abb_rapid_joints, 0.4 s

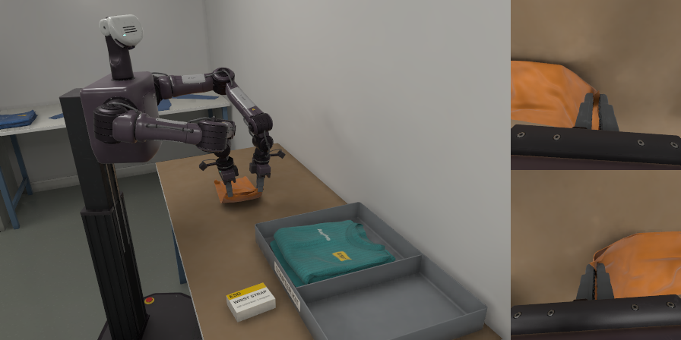R joints 80 1 -104 91 -72 -14 162, 377 90 890, 6 8 -100, -30 95 5, 3. L joints 93 21 -119 81 -67 11 -12, 498 128 890, -10 3 -99, 30 -95 -6, 9. Torso joints 797. Base. Camera 547 -1397 1645, -4 91 -40, 100 2 -5
T_ROB_R: MoveAbsJ [80.3,0.8,-103.6,91.1,-72.0,-13.6,162.1], vmax, fine, tool0;
T_ROB_R: g_MoveTo 3.2;
T_ROB_L: MoveAbsJ [92.9,20.8,-119.2,81.2,-67.0,10.9,-11.9], vmax, fine, tool0;
T_ROB_L: g_MoveTo 8.5;
Set_torso [796.9];
Set_base [0.0,0.0,0.0];

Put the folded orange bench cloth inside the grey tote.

T_ROB_R: MoveAbsJ [82.7,-0.7,-100.7,92.3,-75.7,-12.0,164.6], vmax, fine, tool0;
T_ROB_R: g_MoveTo 5.7;
T_ROB_L: MoveAbsJ [96.1,24.8,-117.5,86.0,-68.9,11.5,-11.3], vmax, fine, tool0;
T_ROB_L: g_MoveTo 6.1;
Set_base [0.0,0.1,0.0];
